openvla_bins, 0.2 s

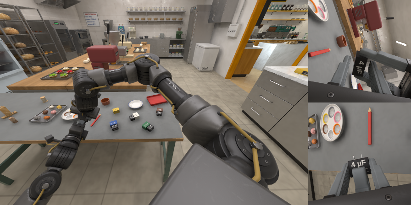R -376 81 577, -50 45 74, 86 34 38, 37. L -380 92 574, -12 -58 81, 50 -74 -46, 36. Camera 1390, 0 -81 -59

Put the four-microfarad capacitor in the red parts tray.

128 128 128 128 128 128 0 128 128 127 128 128 128 106
